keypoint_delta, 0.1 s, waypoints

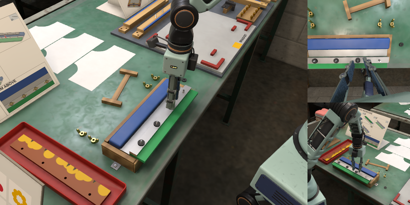R 89 597 627, 0 100 0, 30 0 96, 34. Base. Camera 1520, 4 70 71, 100 -5 0

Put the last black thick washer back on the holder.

R538480624489500508508501490 B500500500
